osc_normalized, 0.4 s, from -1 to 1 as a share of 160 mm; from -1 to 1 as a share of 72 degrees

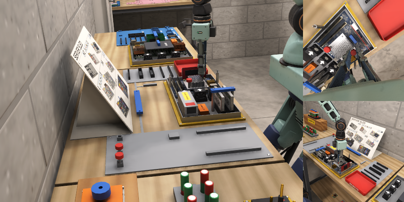R 331 -198 75, 0 0 -100, -40 -92 0, 20. Base. Camera 632 1080 511, -7 -92 -40, -99 10 -6

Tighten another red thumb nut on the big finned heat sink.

[0.004, 0.003, -0.002, -0.002, 0.001, -0.695, 0.85, 0.000, 0.000, 0.000]
